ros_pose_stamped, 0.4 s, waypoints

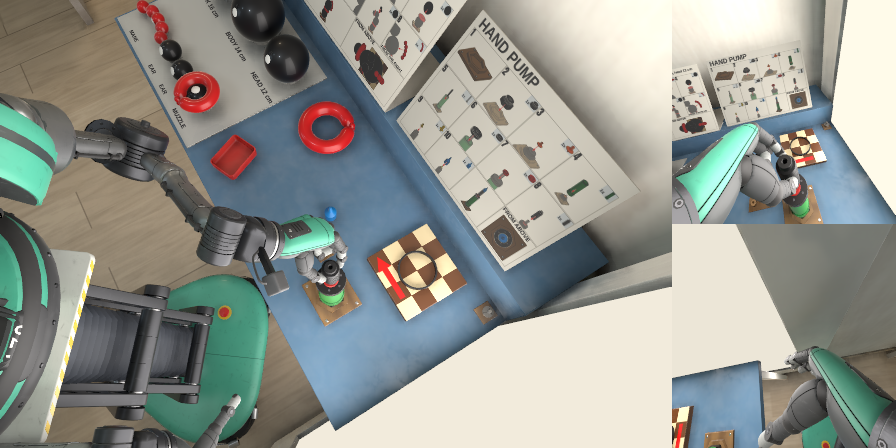R 321 -115 941, 52 55 -65, 21 -82 -53, 96, tips 15 -12 123, 21 106 124, 4 106 125, -13 107 122, -28 104 102. L 450 164 1031, 31 -30 -90, -71 -70 -1, 15, tips 15 -25 124, 15 -65 126, 6 -45 62, -10 -43 56, -22 -42 51. Camera 474 12 1759, -3 30 -95, 100 10 0
right_pose: {position: {x: 0.3215, y: -0.1146, z: 0.9408}, orientation: {x: -0.909, y: -0.021, z: -0.293, w: 0.296}}
right_gripper: {position: 0.0960}
right_thumb: {thumb_x: 0.0150, thumb_y: -0.0120, thumb_z: 0.1231}
right_index: {index_x: 0.0211, index_y: 0.1057, index_z: 0.1242}
right_middle: {middle_x: 0.0040, middle_y: 0.1063, middle_z: 0.1253}
right_ring: {ring_x: -0.0125, ring_y: 0.1067, ring_z: 0.1216}
right_little: {little_x: -0.0281, little_y: 0.1044, little_z: 0.1022}
left_pose: {position: {x: 0.4499, y: 0.1636, z: 1.0312}, orientation: {x: 0.899, y: -0.378, z: 0.209, w: 0.079}}
left_gripper: {position: 0.0145}
left_thumb: {thumb_x: 0.0153, thumb_y: -0.0252, thumb_z: 0.1243}
left_index: {index_x: 0.0149, index_y: -0.0647, index_z: 0.1256}
left_middle: {middle_x: 0.0064, middle_y: -0.0447, middle_z: 0.0623}
left_ring: {ring_x: -0.0104, ring_y: -0.0431, ring_z: 0.0556}
left_little: {little_x: -0.0219, little_y: -0.0418, little_z: 0.0508}

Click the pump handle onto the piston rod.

right_pose: {position: {x: 0.3218, y: -0.1139, z: 0.9410}, orientation: {x: -0.909, y: -0.021, z: -0.294, w: 0.295}}
right_thumb: {thumb_x: 0.0149, thumb_y: -0.0120, thumb_z: 0.1231}
left_pose: {position: {x: 0.4500, y: 0.1634, z: 1.0292}, orientation: {x: 0.899, y: -0.377, z: 0.209, w: 0.080}}
left_gripper: {position: 0.0006}
left_thumb: {thumb_x: 0.0172, thumb_y: -0.0456, thumb_z: 0.1185}
left_index: {index_x: 0.0184, index_y: -0.0456, index_z: 0.1189}
left_ring: {ring_x: -0.0101, ring_y: -0.0425, ring_z: 0.0557}
left_little: {little_x: -0.0213, little_y: -0.0411, little_z: 0.0509}
